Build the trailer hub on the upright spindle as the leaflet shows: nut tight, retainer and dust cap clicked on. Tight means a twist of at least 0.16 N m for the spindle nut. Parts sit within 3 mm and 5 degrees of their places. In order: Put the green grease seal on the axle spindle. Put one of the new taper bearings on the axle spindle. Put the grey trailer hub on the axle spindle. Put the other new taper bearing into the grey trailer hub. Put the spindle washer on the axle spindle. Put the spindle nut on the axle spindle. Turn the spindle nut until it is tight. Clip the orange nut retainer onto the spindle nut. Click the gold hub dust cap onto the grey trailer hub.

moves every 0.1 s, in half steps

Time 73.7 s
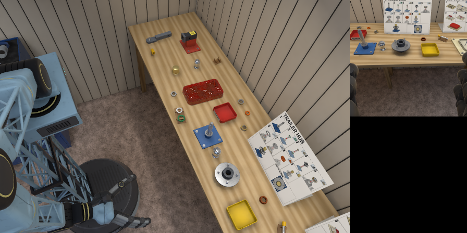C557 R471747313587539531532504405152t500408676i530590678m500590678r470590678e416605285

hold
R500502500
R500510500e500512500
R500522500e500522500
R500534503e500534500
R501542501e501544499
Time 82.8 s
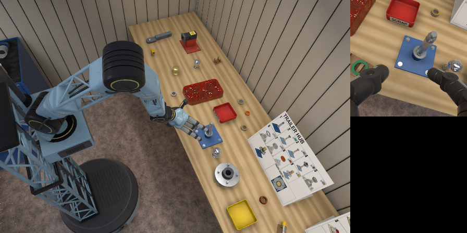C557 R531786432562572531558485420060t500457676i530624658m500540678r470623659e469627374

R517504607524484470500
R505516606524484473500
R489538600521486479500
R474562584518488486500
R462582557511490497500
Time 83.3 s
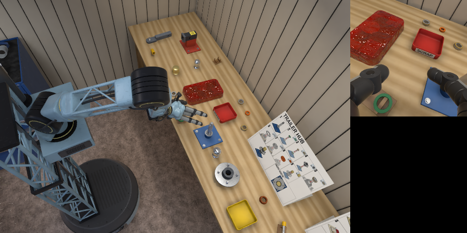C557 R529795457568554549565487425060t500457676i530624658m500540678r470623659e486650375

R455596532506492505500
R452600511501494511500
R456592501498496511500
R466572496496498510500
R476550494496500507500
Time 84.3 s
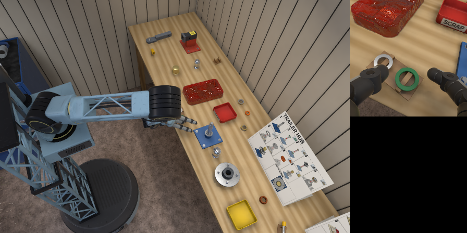C557 R518819459561561551568492427060t500457676i530624658m500540678r470623659e497674377

R507534501500500503500
R509548502500502503500
R506550503
R501544501
R500532500
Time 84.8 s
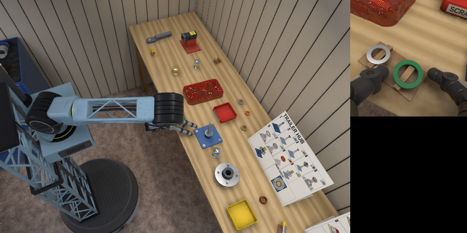C557 R520830460561561551568493427060t500457676i530624658m500540678r470623659e500685378

R500516500
hold
hold
R500502500t500503500i500501499m500497500r500502498
R501498499t500504500m500495500
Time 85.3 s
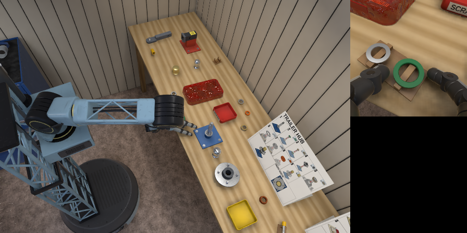C557 R519831460560561551568494427058t500458675i530623658m500539678r470622659e501687377

R500496500
Rt500504500m500495500
R500498500t500504500m500495500
Rt500504500
Rt500504500m500496500
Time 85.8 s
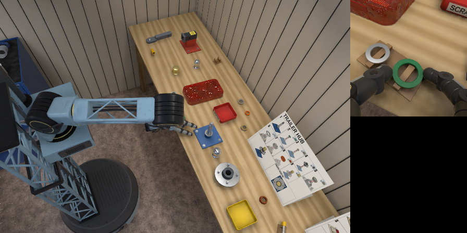C557 R520831460561561551568493427047t500463675i530623659m500533678r470622660e501686378

Rt500502500m500496499
Rt500509498i500499501m500484496r500499500
Rt500516496i500495504m500474492r500496503
Rt500519495i500491507m500471490r500493506
Rt500520495i500491507m500471490r500494505
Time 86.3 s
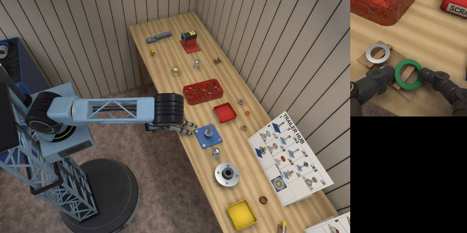C557 R520830460561561551568493427035t500468675i530616664m500526677r470614666e500686378

Rt500519495i500492506m500473490r500495503
R500492500t500517495i500492505r500496503
R501474501i500492505r500497502
R507450495501504501500i500493504m500470488
R516424482503512503500t500515496i500492504
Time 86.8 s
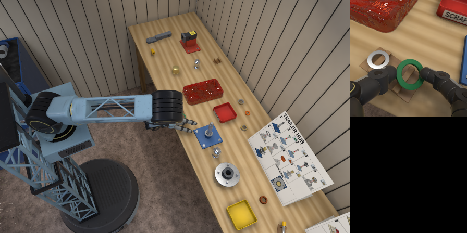C557 R520823459561561550566494425034t500470674i530605671m500528678r470608670e499680377

R528412469502520504500
R539416460499530504500i500494503r500499501
R544426454497536503500i500494503m500470487r500498501
R547434453496540502500
R548436452494540497500i500496502r500500499
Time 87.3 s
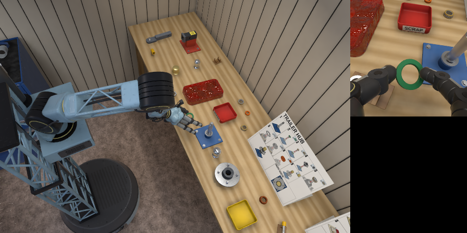C557 R531803447571564529542495409035t500470675i530596676m500528678r470603674e491658377

R548438452493540496500
R550438450494538497500
R550438450496538496500
R544446454498534496500
R536462463503528497500
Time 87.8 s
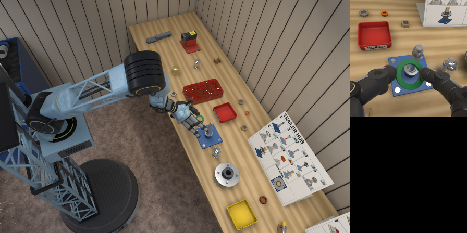C557 R543788434578562504512492401035t500470675i530595676m500528678r470602674e482642383

R528478471504518498500
R513492485501510499500
hold
hold
R500500500
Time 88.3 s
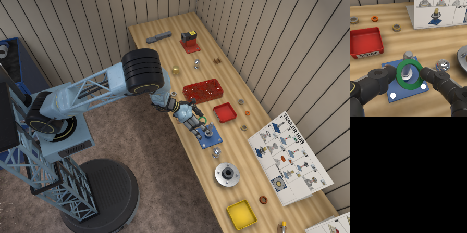C557 R545786431579561500505493400035t500470675i530595676m500528678r470602674e481640383

R507502498497500503500
R517504502492500509500
R531506504485500514500
R544506505480500520500
R551508508477500523500
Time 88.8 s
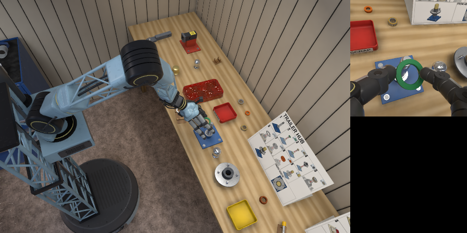C557 R553788431572569492506482402035t500470675i530595676m500528678r470602674e480638389

R551508508476500524500
R543512509481500521500
R527518506488500513500
R513526501t500515496m500481493r500506496
R503528500497500503500t500512497m500493500
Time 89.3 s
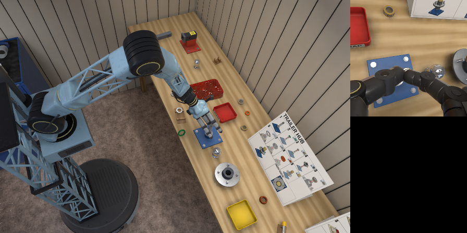C557 R561793433562576484509472405000t500483672i530595676m500502668r470602674e480640401

R500524500t500493505i500530480m500516511r500523483
R499500501500500500500t500496504m500513510
Rt500498503
Rt500502501m500507506
Rt500504501i500503498m500502504
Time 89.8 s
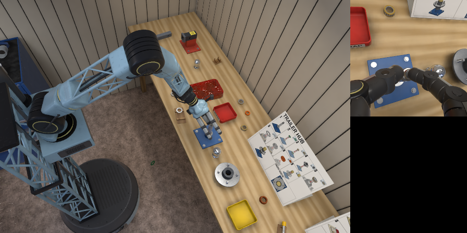C557 R561793433563576483509471405005t500481676i530624657m500509675r470624658e480640402

R501506496t500504500
Rt500505500m500501503
Rt500505500m500500503
Rt500505500
Rt500505500m500500503
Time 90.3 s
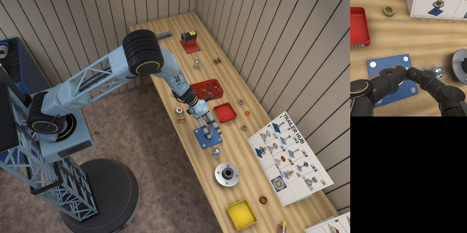C557 R560792433563576483509471405000t500486676i530625657m500506676r470625657e480640402

Rt500506500
Rt500504498i500498502m500499500r500498501
Rt500511495i500496504m500488495r500496503
Rt500518491i500493506m500478489r500493505
Rt500519491i500491507m500476488r500492506
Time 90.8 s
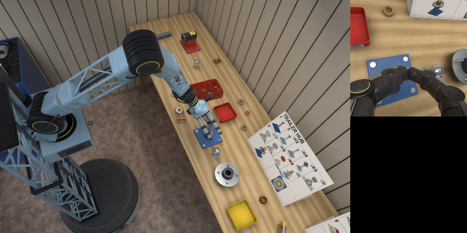C557 R561792433563576483509471405000t500488676i530620661m500506676r470619661e480640402

Ri500492506m500476488r500492506
Rt500519491i500492506m500475487r500492506
Ri500492505m500474487r500492505
Ri500492505r500492505
Rt500514494i500495503m500481491r500495503
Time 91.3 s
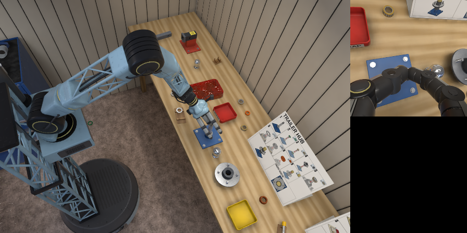C557 R561792433563576483509471405000t500489676i530608670m500506676r470608669e480640402

Rt500493504i500503498m500500502r500502499
Rt500461509i500511493m500540510r500510493
Rt500430504i500515489m500573506r500516489
Rt500429498i500514489m500579502r500515489
Rt500449493i500507494m500552494r500509493
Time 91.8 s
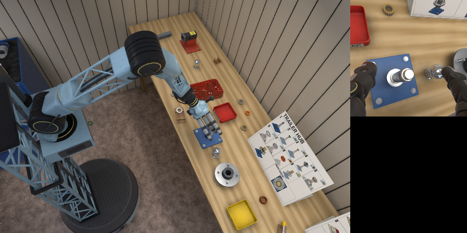C557 R561794432562576483509471405124t500427683i530621661m500574683r470623659e481641402

Rt500473492m500525493
Ri500503497m500511496
Rt500493497
R500490500t500499498m500499499
R497468503t500504499m500494500
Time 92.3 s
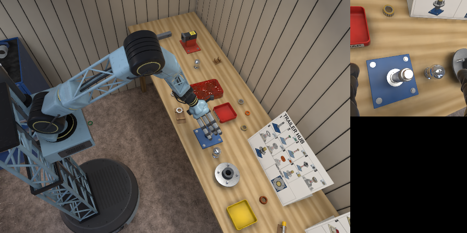C557 R561792433562576483509472405152t500410677i530622660m500588678r470624657e480640402

R490448515504498498500t500508499m500491500
R474440535510494495500t500510499m500490500
R459446558515492492500t500510499m500490499
R446464578521490489500t500508500m500489500
R440482586523488489500t500507500m500489500e497494479
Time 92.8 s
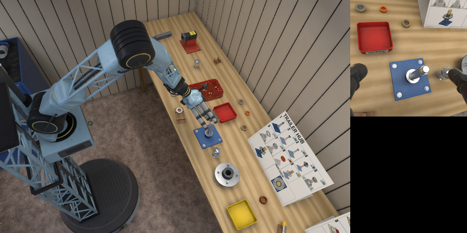C557 R551780447568573497514483403126t500423676i530622660m500572678r470624657e473630400

R437488589523486489500t500506500m500489500e507504480
R437488589521486489500t500506500m500489500e509510490
R434490592519488490500t500507500m500489500
R433494590516488491500t500508500m500488500
R430494588512488492500t500508500m500488500
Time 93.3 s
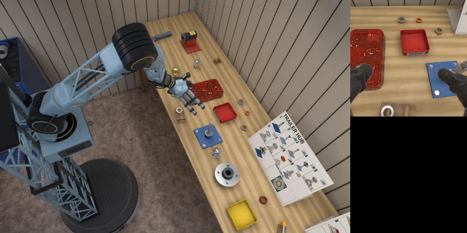C557 R535777470574566516524497403100t500432676i530622660m500556678r470624657e474632400

R428496586510490495500t500509500m500488499
R426498586507490495500t500509499m500488493
R427500585504492496500t500509499m500488488
R425500584503492497500t500509500m500494493e501516559
R423500584503492497500t500510500m500496493e498516560
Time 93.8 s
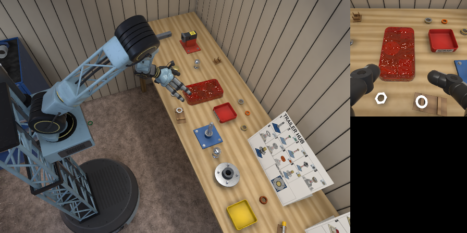C557 R515776493574562525532500405072t500444676i530622660m500539668r470624657e475635414

R421502580501490499500t500510498e494516561
R421502580501488499500t500511493e491516561
R419502575500486497500t500511488e492516560
R418504571500484497500t500507496i500503497m500497499
R415504571501482499500t500506501i500500499m500490497r500495504
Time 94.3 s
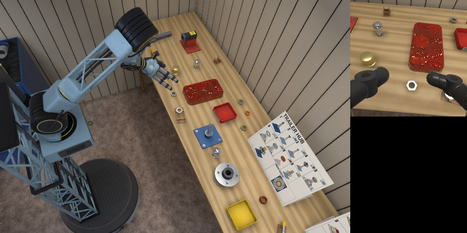C557 R494777513572561534543500410054t500459668i530621660m500536665r470624657e472639430

R412506569501478499500t500499499i500503497m500501500r500500499
R410508565500476500500t500502496m500501500r500501499
R411508560500474500500t500503497i500503497m500498499r500499501
R408506558501472501500t500500495i500505495m500503500r500502499
R407508556501470501500i500503497
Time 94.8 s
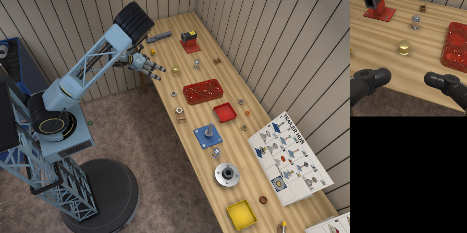C557 R470779530563560550562500422049t500462664i530618662m500534664r470624658e469643443

R407508556501468501500i500503497
R405512555500468500500
R404512551500468500500i500503497e493524534
R402514547501468501500e495526533
R403516542501466501500e493526534
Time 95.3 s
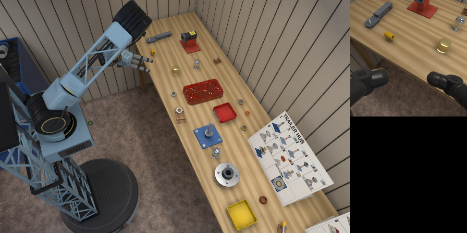C557 R445782545546560565582500442053t500460662i530616665m500537664r470625657e466648453

R400518540501466501500i500506495e492526536
R400520537501466501500e492528536
R398522533500466500500e491530537
R398522530500466500500i500505496e491532537
R397526529501466501500i500505496e489536539
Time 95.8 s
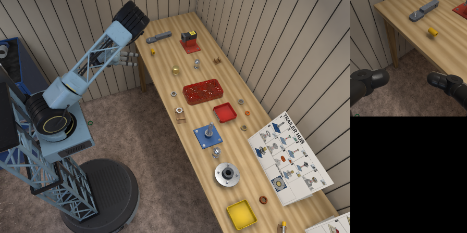C557 R418788554525560576595500469053t500460662i530620662m500537664r470625657e462655464

R398528524501468501500i500505496e484538542
R398530521501472501500i500504496e485540543
R396530520501474501500
R396532517501476501500
R397534513501478501500
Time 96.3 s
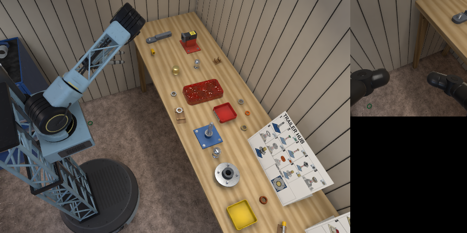C557 R390796560506559580600500493053t500460662i530624657m500537664r470625657e457666476

R396536509501480501500
R397536507500482500500
R396536506500482500500
R395536503501482501500
R397536499501482501500
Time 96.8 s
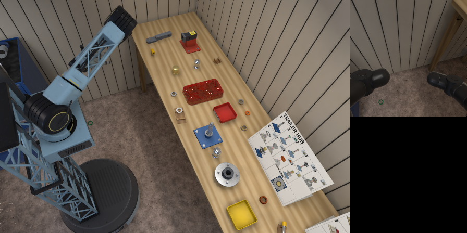C557 R362805562493559581600500509053t500460662i530624657m500537664r470625657e445679490

R396536496501482501500
R395534495503482500500
R393534493501482501500
R395532492501482501500
R395532489501482501500
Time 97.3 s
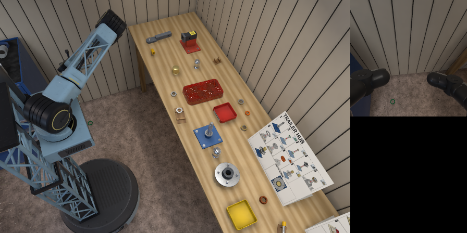C557 R334814561480558579597500525053t500460662i530624657m500537664r470625657e431691502

R397532486500482500500
R399530487500484500500
R409528488501484501500
R426522490501488501500
R451514491500492500500
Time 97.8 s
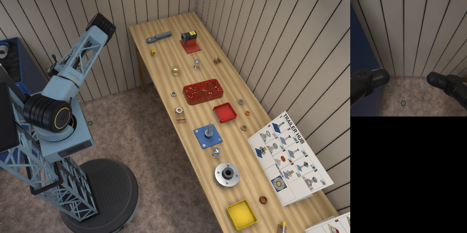C557 R311822558470557576593500537053t500460662i530624657m500537664r470625657e415701509

R477504496500496500500
hold
R503500500
hold
hold
hold
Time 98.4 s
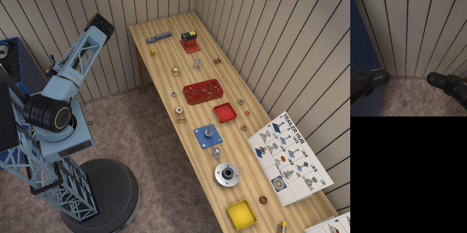C557 R309822558469557576592500538053t500460662i530624657m500537664r470625657e413702510

R500504500
R500512500e500510500
R500522500e500522500
R501532499e500532500
R501540499e500540500
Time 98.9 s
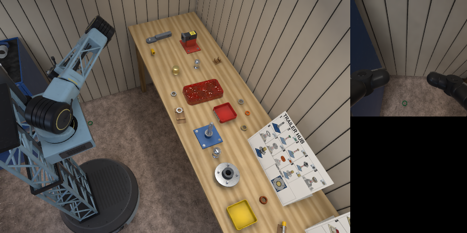C557 R309826558469557576592500538053t500460662i530624657m500537664r470625657e413707510

R500550500e500550500
R500552500e500552500
R500548500e500548500
R500546500e500546500
R500548500e500548500
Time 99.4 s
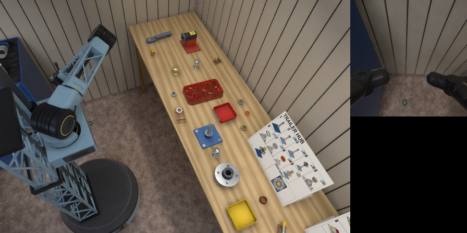C557 R309840558469557576592500538053t500460662i530624657m500537664r470625657e413720510

R501548499e500548500
R501546499e501546499
R500544500e501544499
R500544500e500546500
R500542500e500542500
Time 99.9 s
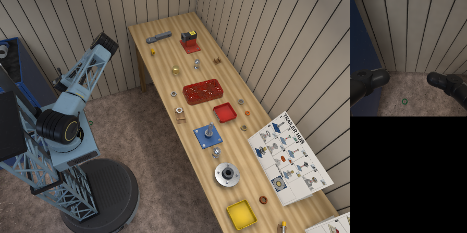C557 R309852558469557576592500538053t500460662i530624657m500537664r470625657e413732510

R500542500e500542500
R500544500e500544500
R500544500e501544499
R501546499e501546499
R501546499e500546500
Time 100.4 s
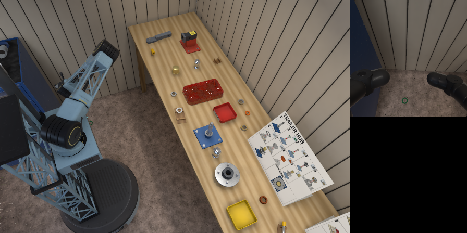C557 R309864558469557576592500538053t500460662i530624657m500537664r470625657e413744510

R500544500e500546500
R500542500e500544500
R500542500e500542500
R500542500e500542500
R500540500e500540500
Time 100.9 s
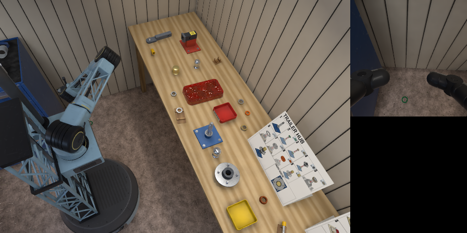C557 R309876558469557576592500538053t500460662i530624657m500537664r470625657e413756510

R501532499e501534499
R501522499e501524499
R500512500
hold
R499502499
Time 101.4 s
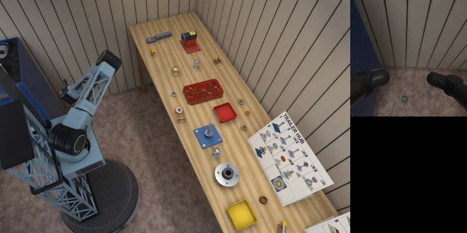C557 R309880558469557576592500538053t500460662i530624657m500537664r470625657e413761510

hold
hold
hold
R483510507497494503500
R462522512496488507500
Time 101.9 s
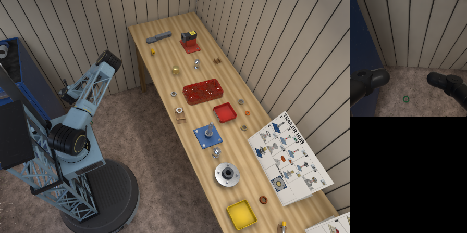C557 R307882559466558574591502540053t500460662i530624657m500537664r470625657e413762510

R439532520494480510500
R423532523489474512500
R418532523486470509500
R418530520485468508500
R426528514483466504500
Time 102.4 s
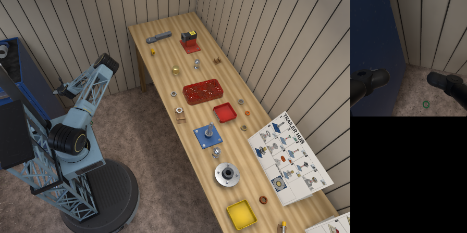C557 R286891564446561558579514560053t500460662i530624657m500537664r470625657e408769512

R437528511482466500500
R448528507480468495500
R461530505480468490500
R475528504481470486500
R486526504480474480500
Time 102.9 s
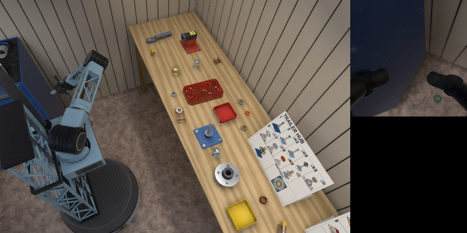C557 R276899565439573530561521576053t500460662i530624657m500537664r470625657e393766514

R499526507482478476500
R508526509481480473500
R521528513484482470500
R528526517487484467500
R535526521487488464500
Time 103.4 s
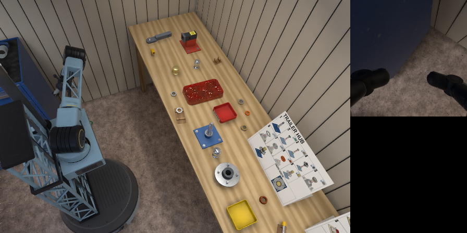C557 R280907568455589509553518583053t500460662i530624657m500537664r470625657e364755513

R541526523488492462500
R545528527492494461500
R548530530495496461500
R550532531495498461500
R548534530496498462500
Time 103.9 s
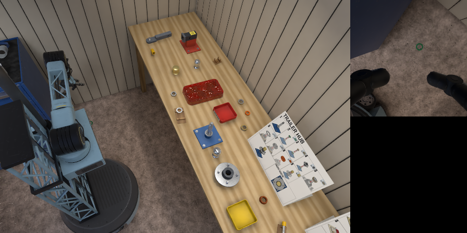C557 R293915575486599500554508584053t500460662i530624657m500537664r470625657e339759508

R541530526500500467500
R529528518501500474500
R518518510
hold
hold
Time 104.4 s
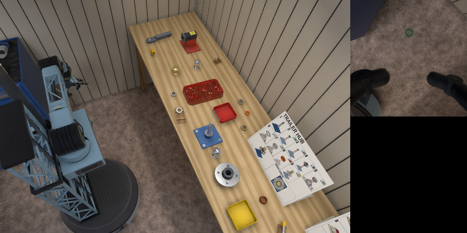C557 R299920579499600500555501584053t500460662i530624657m500537664r470625657e329768505

hold
hold
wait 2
R503500500
hold
hold
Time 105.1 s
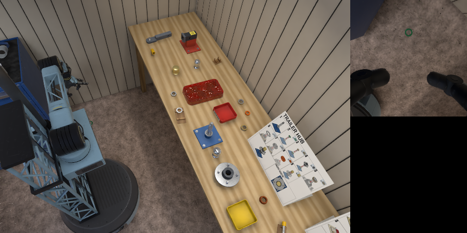C557 R299920579500600500555500584053t500460662i530624657m500537664r470625657e329768505

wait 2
R500502500
R500508500e501510501
R501516499e501518501
R501524499e500524500
R499528499e500528500
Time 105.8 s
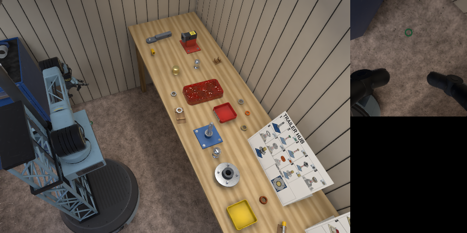C557 R300924579500600500555500584053t500460662i530624657m500537664r470625657e329771505

R499532501e500534500
R500542500e500544500
R501550499e500550500
R500552500e501554501
R500546500e500548500
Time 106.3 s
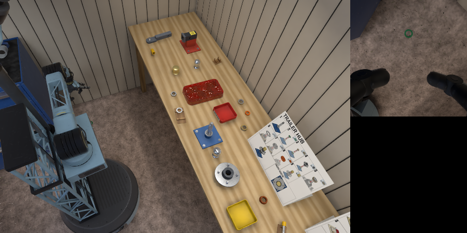C557 R299935579500600500555500584053t500460662i530624657m500537664r470625657e329783505

R500548500e499546501
R500546500e499546499
R501546499e500546500
R500546500e501544499
R500544500e500546500
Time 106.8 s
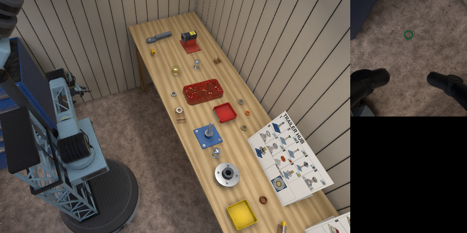C557 R299948579500600500555500584053t500460662i530624657m500537664r470625657e329795505

R500546500e501548501
R500544500e500546500
R500546500e499546501
R499546499e500546500
R500542500e500544500
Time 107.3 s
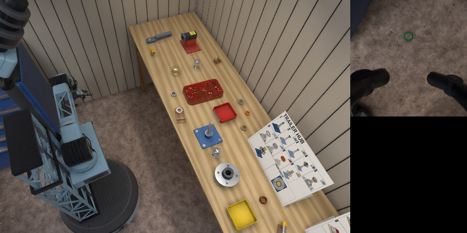C557 R299960579500600500555500584053t500460662i530624657m500537664r470625657e329808505

R500540500e500542500
R500544500e499544499
R500546500e500548500
R500548500e501550501
R501544499e500546500
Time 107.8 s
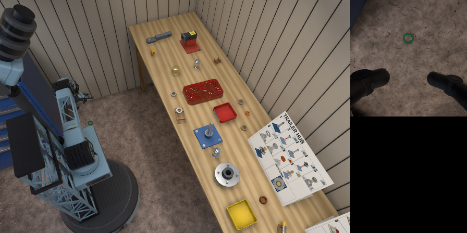C557 R299972579500600500555500584053t500460662i530624657m500537664r470625657e329820505

R501546499e500546500
R500546500e499546499
R500544500e500546500
R499542499e500544500
R500548500e501550501
